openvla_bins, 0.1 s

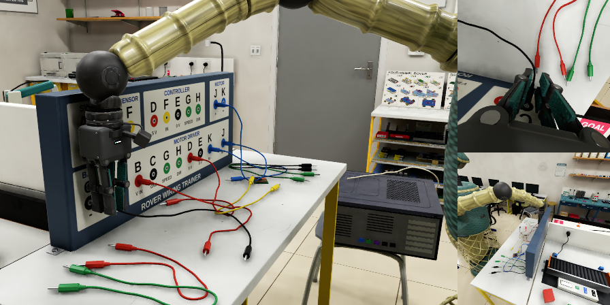R -222 92 793, -1 97 24, -47 21 -86, 17. Camera 1233, 1 -97 -25

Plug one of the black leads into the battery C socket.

130 128 127 129 127 129 60
